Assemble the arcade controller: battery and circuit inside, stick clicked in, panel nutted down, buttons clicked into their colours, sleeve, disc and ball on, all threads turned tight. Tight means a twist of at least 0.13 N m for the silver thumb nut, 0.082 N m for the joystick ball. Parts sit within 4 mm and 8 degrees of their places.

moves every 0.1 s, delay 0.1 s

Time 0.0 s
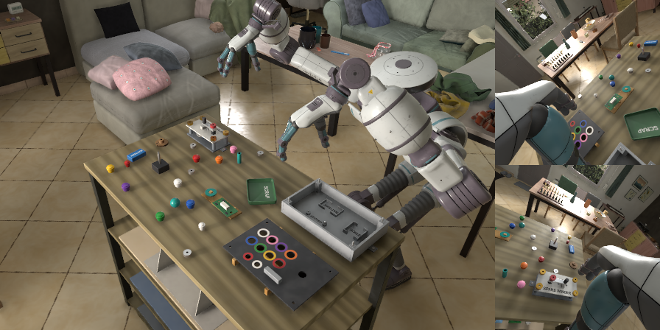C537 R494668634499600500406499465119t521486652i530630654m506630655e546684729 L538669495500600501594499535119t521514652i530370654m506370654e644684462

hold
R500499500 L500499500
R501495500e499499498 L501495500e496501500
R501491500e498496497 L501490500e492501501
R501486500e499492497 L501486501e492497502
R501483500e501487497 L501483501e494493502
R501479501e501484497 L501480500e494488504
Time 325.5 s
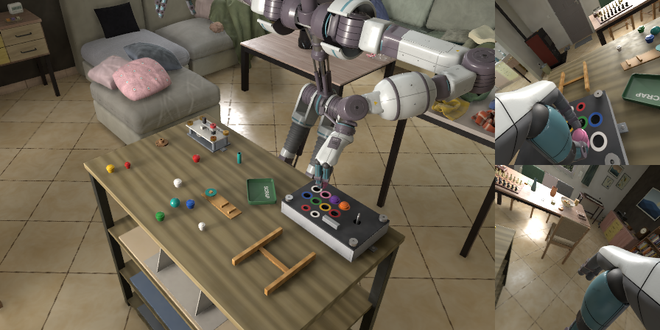C537 R424636715500600500403500477119t521486652i530630654m506630655e467630825 L563716512500600501554500584012t522466653i524421655m509445578e688638561

L501508499
hold
hold
hold
L500501498501500498500
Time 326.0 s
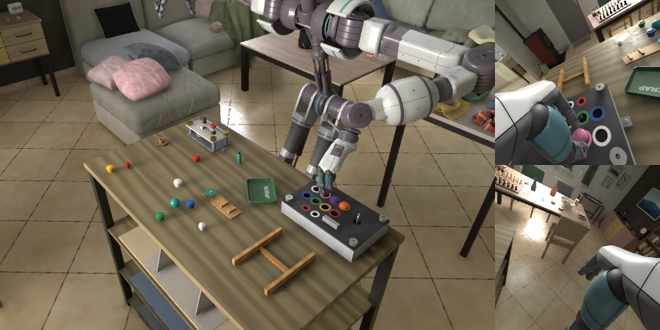C537 R424636715500600500403500477119t521486652i530630654m506630655e467630825 L564719511500600501554499584012t522466653i524421655m509445578e688638561

L499502497502500496500
L498504497502500497500
L499505499
L500506501
L501506501
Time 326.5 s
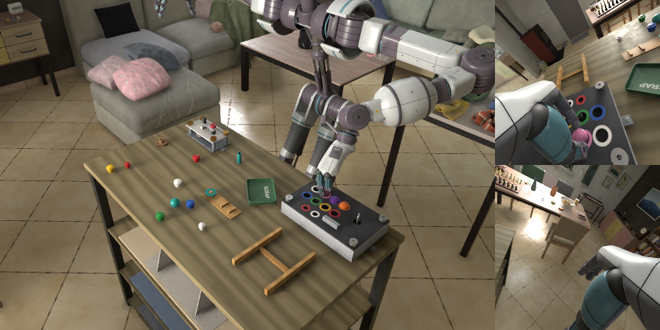C537 R423636715500600500403500477119t521486652i530630654m506630655e467630825 L564721510503600503554496584012t522466653i524422654m509445578e686637559

hold
L500502499
hold
hold
Lt502489497i500509498
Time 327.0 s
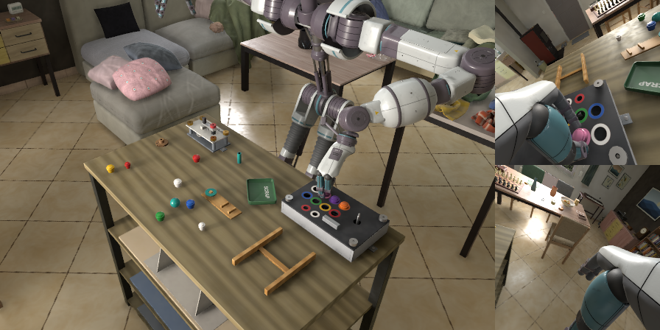C537 R424636715500600500403500477119t521486652i530630654m506630655e467630825 L564722510503600503554496584012t522466653i524422654m509445578e686637558

Lt501494499i500505499
Lt499500500i501500500
Lt500501500i501500500
Li500499500
Lt500501500
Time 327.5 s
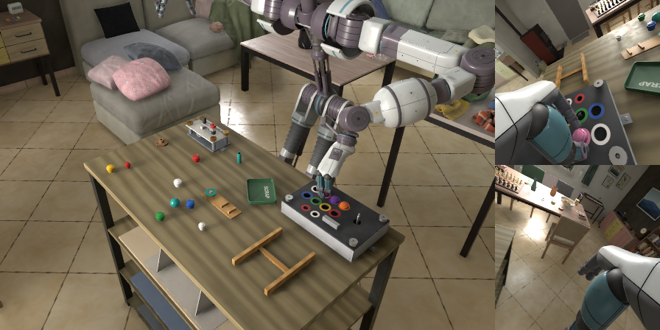C537 R424636715500600500403500477119t521486652i530630654m506630655e467630825 L564722510503600503554496584014t522468654i524421655m509445578e686637558

Li500498500
Lt500503500i500495500
hold
Li499495500
Li499496500
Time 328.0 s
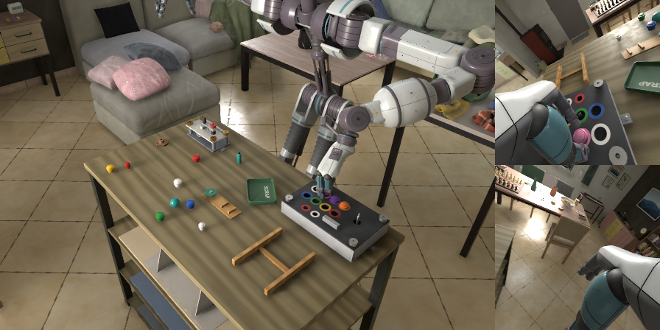C537 R424636715500600500403500477119t521486652i530630654m506630655e467630825 L564722510503600503554496584019t522471654i524418654m509445578e686637558

L500496500
L500488500
L500485500t500499500m500501504
Li500500501m500501508
L500497500m500502509
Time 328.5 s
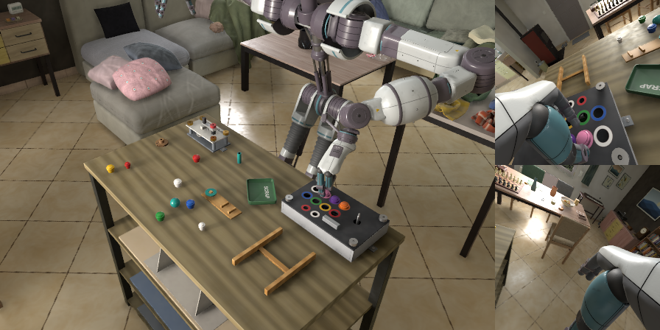C537 R424636715500600500403500477119t521486652i530630654m506630655e467630825 L564718510503600503554496584020t522470654i523415654m509445580e687637559

Lm500501509
Lm500500506
Lt499497500i499502500m499499505
L500500501499500501500t499494500i500506500
L501500502497500503500
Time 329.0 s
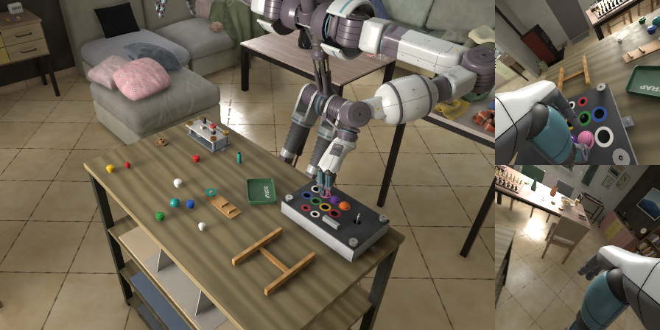C537 R424636715500600500403500477119t521486652i530630654m506630655e467630825 L564718510503600503554496584017t522469654i523416655m509446592e687637559

Lt500494500i501506500
Lt500495500i501506500
L500501500t500495500i501506500
Lt500495500i501506500
Lt500494500i500505500
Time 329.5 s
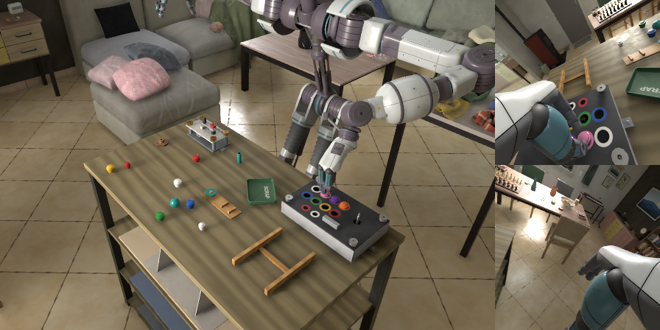C537 R424636715500600500403500477119t521486652i530630654m506630655e467630825 L564718511500600500554499584004t521460654i524425655m508446593e688637561

Lt500498499i500502499
Lt500491497i501509497m500500498
L500501500t500498500i500501500m501500500
L500503500t500495499i500504499m500500499
L500506500t501488496i502512496m500500497
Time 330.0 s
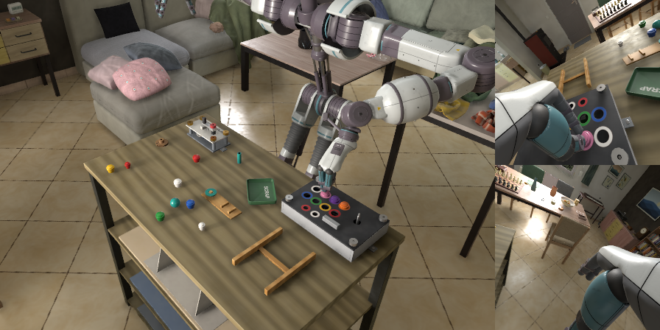C537 R424636715500600500403500477119t521486652i530630654m506630655e467630825 L564718511500600500554499584000t521453652i525432654m509446592e688637561

L500509500t500502501i500498501m500500501
L500511500
L501514501e500504498
L501516500i499496501
L501517499t500504501
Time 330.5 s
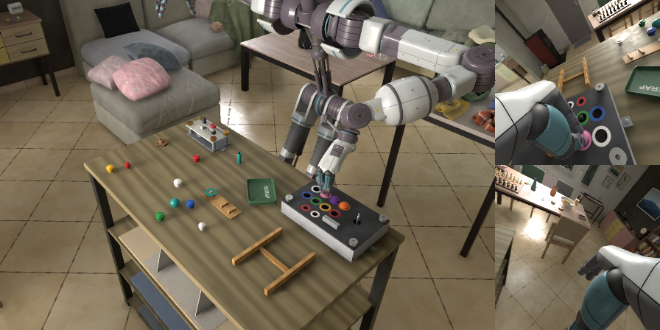C537 R424636716500600500403500477119t521486652i530630654m506630655e467630825 L564720511500600500554500584000t521451652i525431655m509446593e687638560

L502515499t501506502i499496501
L502508498
L502501499t501507502
L501499499t501508502
Lt501508502i499496501
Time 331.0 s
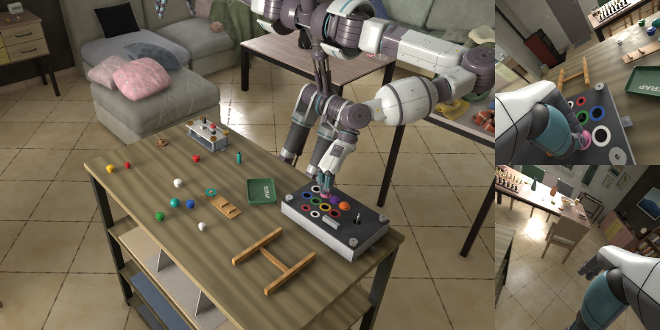C537 R424637715500600500403500477119t521486652i530630654m506630655e467630825 L564720511501600500554499584000t521453653i524429655m509446593e688638560

hold
Li500499500
Lt500498500
L499495500t500500499i500498499
L498487500t499503499i499496499
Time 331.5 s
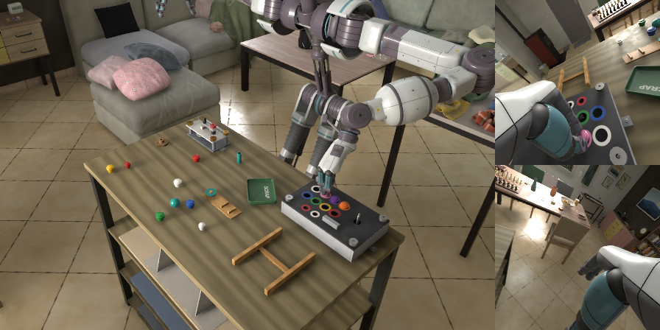C537 R424636715500600500403500477119t521486652i530630654m506630655e467630825 L564720511501600500554499584001t522458654i524427656m509446593e688638561

L488479502500502500500t499507499i499493499
L474476506500504500500t500510500i499490500
L458478509500505500500t500511500i499489500
L449485510500506500500i499492500
L444493511500506500500
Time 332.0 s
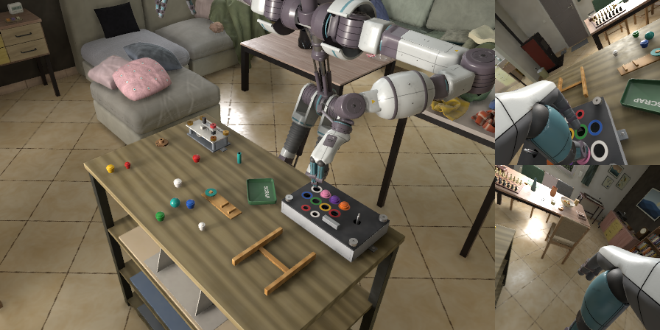C537 R424636715500600500403500477119t521486652i530630654m506630655e467630825 L555710513500600500558500582016t521467653i523416655m509446593e683637556

L444498512500507500500
L444500512500507500500
L445501511500508500500e449490469
L444502512500508500500
L444502511500508501500
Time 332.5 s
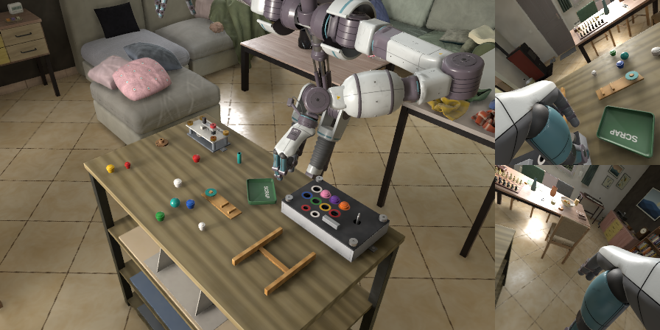C537 R424636715500600500403500477119t521486652i530630654m506630655e467630825 L524709520501600500568499573022t521471653i522412655m509446593e654632536

L444504512500508501500
L444504511500508501500
L444504512500508500500
L444504512500508500500e445495486
L444503512500508501500e445494489
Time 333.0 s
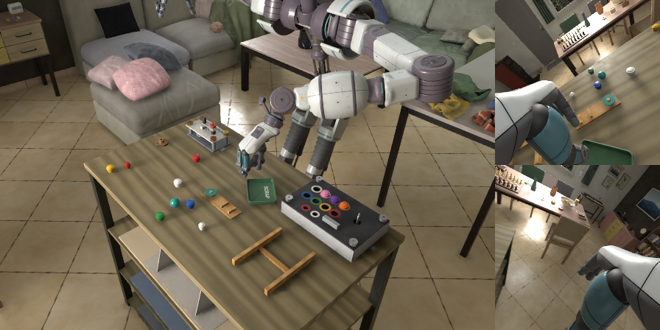C537 R424636715500600500403500477119t521486652i530630654m506630655e467630825 L499711525501600501577499564022t521471653i522412655m509446593e632630529

L444503512500508501500e446495491
L445505512500508501500e447500493
L444504511499508501500e447501496
L444503511499508501500e447500499
L445507512500507500500e445502502
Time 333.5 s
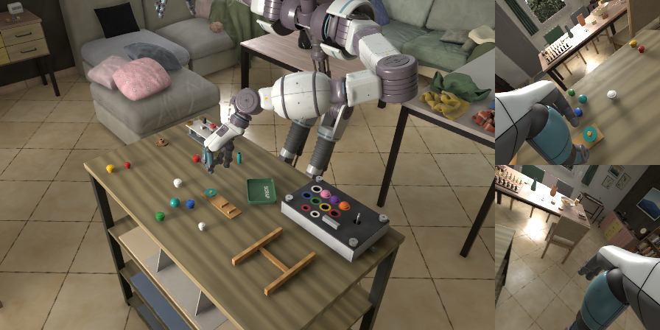C537 R424636715500600500403500477119t521486652i530630654m506630655e467630825 L468713532501600500586499552022t521471653i522412655m509446593e599628525

L445510512500507501500e446505504
L445513511500507501500e448507506
L450520510500506501500e451512507
L457526508500505501500e457515508
L470528506499504501500
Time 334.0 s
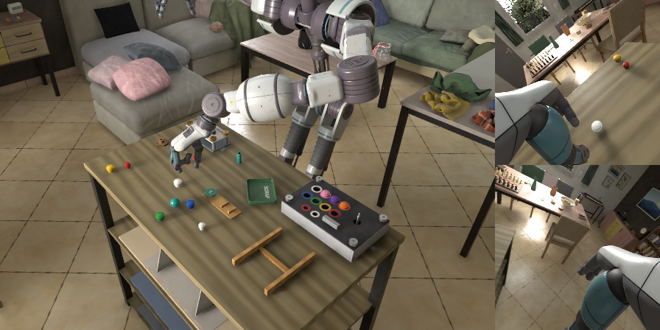C537 R424636715500600500403500477119t521486652i530630654m506630655e467630825 L444718538501600501591499542022t521471653i522412655m509446593e577631528

L485527503
L496519500500501501500
L500510499
hold
hold
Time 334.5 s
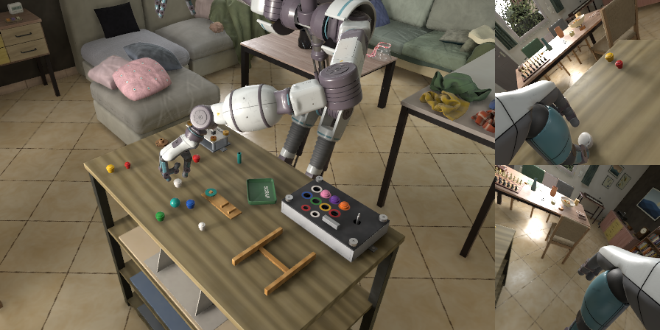C537 R424636715500600500403500477119t521486652i530630654m506630655e467630825 L435728540500600501592500539022t521471653i522412655m509446593e568637530

hold
hold
hold
L501501500
L501502501499500500500
